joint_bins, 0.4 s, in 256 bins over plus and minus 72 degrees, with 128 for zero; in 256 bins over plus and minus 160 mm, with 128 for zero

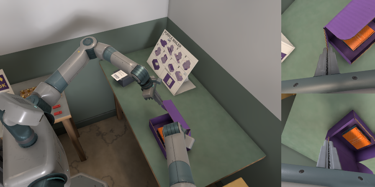R joints 112 38 -108 108 -98 64 41, 689 -152 173, 45 14 -88, -51 85 -12, 2. L joints 106 37 -101 104 82 -66 32, 703 132 172, 43 -18 -88, -60 -79 -13, 2. Torso joints 608. Base. Camera 275 -547 1118, 27 62 -74, 91 -41 -1

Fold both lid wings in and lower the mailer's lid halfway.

125 116 128 138 107 147 199 0 124 118 128 141 103 110 199 0 128 128 128 128
